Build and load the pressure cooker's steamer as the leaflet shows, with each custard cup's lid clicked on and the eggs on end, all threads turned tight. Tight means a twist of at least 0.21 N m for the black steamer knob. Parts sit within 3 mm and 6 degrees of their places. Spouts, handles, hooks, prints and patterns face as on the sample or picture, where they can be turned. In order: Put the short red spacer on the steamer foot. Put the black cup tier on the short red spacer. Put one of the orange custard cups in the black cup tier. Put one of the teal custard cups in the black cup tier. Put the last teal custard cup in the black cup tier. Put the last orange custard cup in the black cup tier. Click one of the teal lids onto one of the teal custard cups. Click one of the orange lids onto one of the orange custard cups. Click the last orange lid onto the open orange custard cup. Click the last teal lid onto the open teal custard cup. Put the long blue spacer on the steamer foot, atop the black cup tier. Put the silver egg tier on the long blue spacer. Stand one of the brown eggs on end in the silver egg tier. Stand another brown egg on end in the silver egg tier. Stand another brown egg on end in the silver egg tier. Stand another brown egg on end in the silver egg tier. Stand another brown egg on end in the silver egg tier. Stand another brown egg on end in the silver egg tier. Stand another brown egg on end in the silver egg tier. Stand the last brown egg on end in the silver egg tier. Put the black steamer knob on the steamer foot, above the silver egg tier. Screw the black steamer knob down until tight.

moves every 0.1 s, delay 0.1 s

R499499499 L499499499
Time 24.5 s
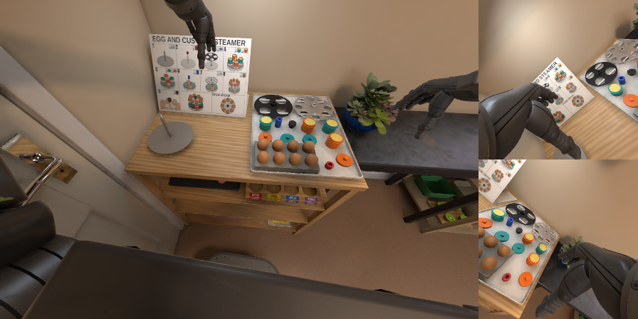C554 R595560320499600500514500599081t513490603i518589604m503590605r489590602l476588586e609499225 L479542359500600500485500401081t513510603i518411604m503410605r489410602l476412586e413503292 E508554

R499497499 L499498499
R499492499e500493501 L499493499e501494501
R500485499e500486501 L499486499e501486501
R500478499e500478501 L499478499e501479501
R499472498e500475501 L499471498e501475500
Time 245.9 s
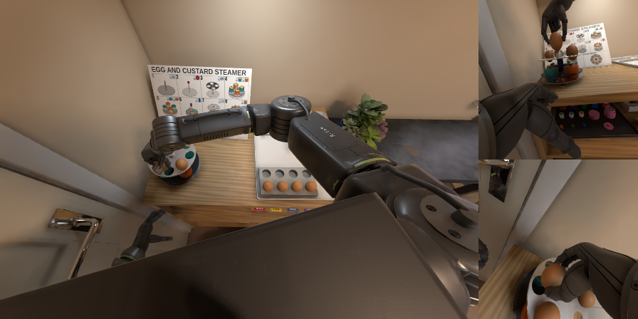C560 R434619313500600500404500528034t512516605i520563605m505563605r491535547l482535543e531574321 L433656270548578540533527409081t513510603i518411604m503410605r489410602l476412586e428596166 E485560

hold
hold
hold
R503499499
hold
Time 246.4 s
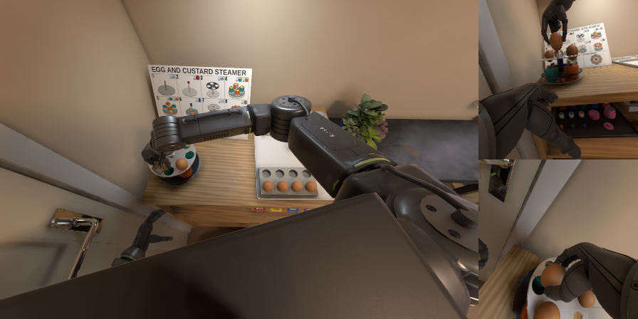C560 R434619313500600500404500528034t513516605i520563605m505563605r491536547l482535543e531574321 L433656270548578540533527409081t513510603i518411604m503410605r489410602l476412586e428596166 E485560

R503499499
hold
hold
hold
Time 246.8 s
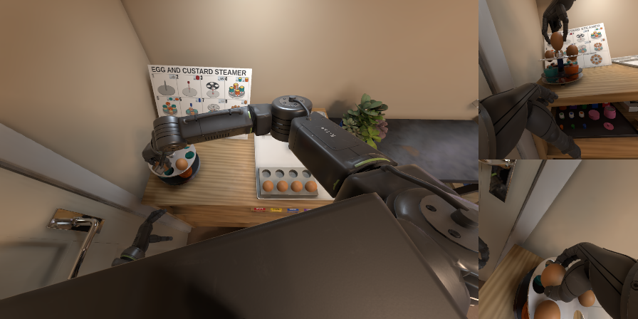C560 R434619313500600500404500528034t513516605i520563605m505563605r491536547l482535543e531574321 L433656270548578540533527409081t513510603i518411604m503410605r489410602l476412586e428596166 E485560

R502508500
R502517500
R502524500
R502523499
R501518499
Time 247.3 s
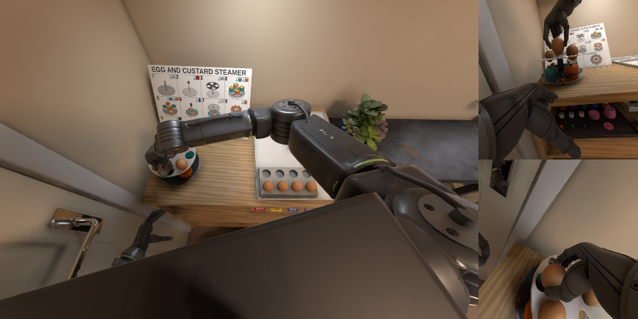C560 R434625313500600500404500528034t513516605i520563605m505563605r491536547l482535543e531577319 L433656270548578540533527409081t513510603i518411604m503410605r489410602l476412586e428596166 E485560

R501513499t500509498i500496499m500496499
Rt500503500i500499500m500499500
Rt500499500i500501500m500501500
Rt500499500i500501500m500501500
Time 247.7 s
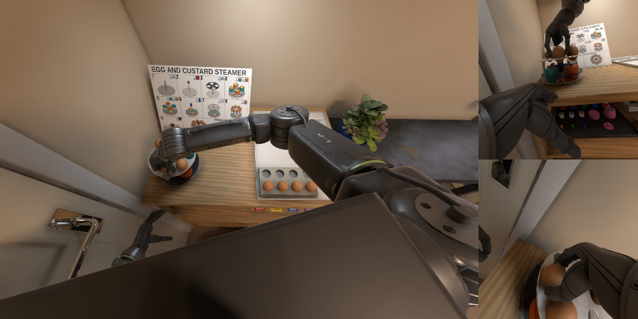C560 R434629313500600500404500528036t513515605i520564605m505564606r491536547l482535543e531579318 L433656270548578540533527409081t513510603i518411604m503410605r489410602l476412586e428596166 E485560

Rt500498500i500502500m500502500
Rt500498500i500502500m500502500
Rt500494500i500505500m500505500r500499501l500500501
Rt500494500i500505500m500506500r500500503l501498502
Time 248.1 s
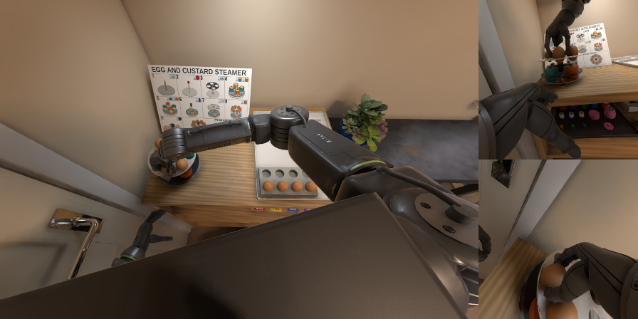C560 R434629313500600500404500528041t513513605i520566605m505566606r491536547l482535543e531579319 L433656270548578540533527409081t513510603i518411604m503410605r489410602l476412586e428596166 E485560

Rr500500504l500499504
Rr500499502l500499503
Rr500497504
Rr500498503l500500501
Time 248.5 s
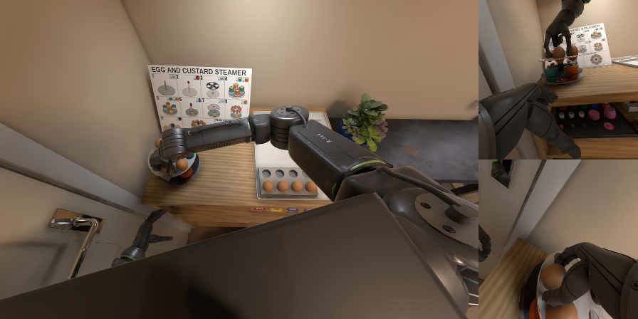C560 R434629313500600500404500528051t513508605i520571605m505571605r492534552l482533547e531579319 L433656270548578540533527409081t513510603i518411604m503410605r489410602l476412586e428596166 E485560

R501498499r500500504l500500501
R501490499r500500502l500500501e499492503
R502480499t500499500i500501500m500501500l501500501
R508466499500498500500r500500501l501500501
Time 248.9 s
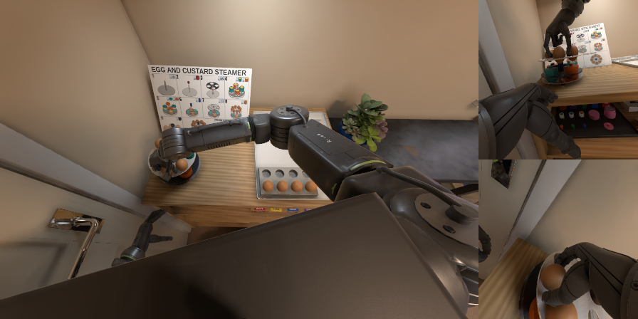C560 R434627313500600500404500528051t513507605i520571605m505571605r492533555l482533548e531577319 L433656270548578540533527409081t513510603i518411604m503410605r489410602l476412586e428596166 E485560

R517459498500496500500l500500501
R534469497500492500500l500500502
R550485495500488500500
R561500494500486500500e560493507
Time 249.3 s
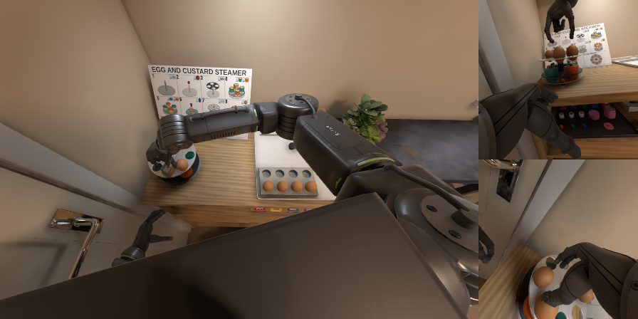C560 R442616312500600500402499522052t513507605i520572605m505572605r492534556l482533550e541572323 L433656270549577541533527409081t513510603i518411604m503410605r489410602l476412586e428596166 E485560

R565508493500485499500e562495502
R565513493499484499500e563496497
R564514493499484499500e562497492
R564515493499484499500e562495488
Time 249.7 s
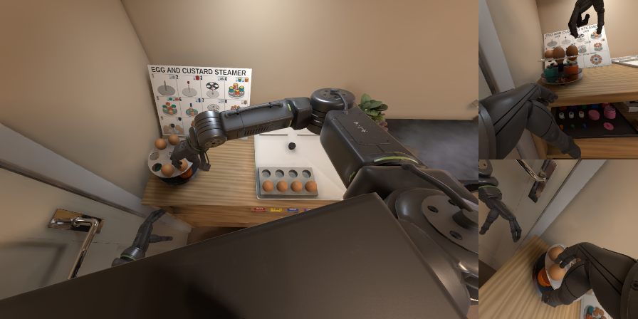C560 R463619310499600501400499504052t513507605i520572605m505572605r492534556l482533550e563571323 L433656270548578540533527409081t513510603i518411604m503410605r489410602l476412586e427596166 E485560

R564514493500485499500e561491485
R565514493500485499500
R565514493499484500500
R564514493499484500500
